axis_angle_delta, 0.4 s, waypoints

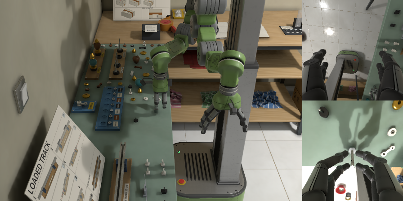R 270 182 44, 0 -1 -100, 4 -100 1, 17, tips 19 -17 146, 18 15 146, -18 15 146, -18 -15 146. L 54 566 209, 0 0 -100, 100 7 0, 126, tips 18 74 147, 18 -74 147, -18 -74 147, -18 74 147. Base. Camera 305 1602 1016, 0 -83 -56, -100 0 -1

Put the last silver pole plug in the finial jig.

right position: 0.1 0.0 -1.1; rotation: 0.89 -0.46 -0.03 0.3; gripper: 1.8; thumb: 0.0 0.1 0.0; index: 0.0 0.1 0.0; middle: 0.0 0.1 0.0; ring: 0.0 0.0 0.0
left position: 0.0 0.0 0.0
base: 0.0 0.0 0.0
